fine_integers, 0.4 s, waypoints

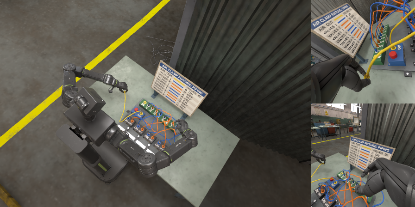R 371 -421 436, -15 55 -82, 97 26 0, 14, tips 13 21 105, 13 58 105, 6 36 62, -8 33 56, -18 33 50. L 440 89 163, 5 -12 -99, -70 71 -12, 3, tips 14 -27 104, 14 -48 105, 6 -38 53, -9 -35 47, -18 -35 43. Base. Camera -107 -485 1652, 38 19 -90, 62 -78 10
37148,-42096,43560,-15891,-20739,-5016,1384,1274,2065,10452,1277,5810,10542,561,3608,6238,-835,3343,5582,-1784,3293,4974,44023,8908,16260,-11859,28973,-2032,286,1447,-2744,10367,1385,-4814,10497,564,-3767,5273,-851,-3547,4704,-1818,-3492,4284,0,0,0

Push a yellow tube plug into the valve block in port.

37155,-42095,43560,-15896,-20736,-4997,1414,1222,2004,10398,1255,5726,10550,558,3621,6218,-838,3351,5585,-1808,3335,4928,45703,4497,24376,-10626,33413,-5218,0,1661,-5246,9265,1809,-2355,9240,563,-3767,5261,-861,-3566,4679,-1766,-3414,4348,11,-2,-1
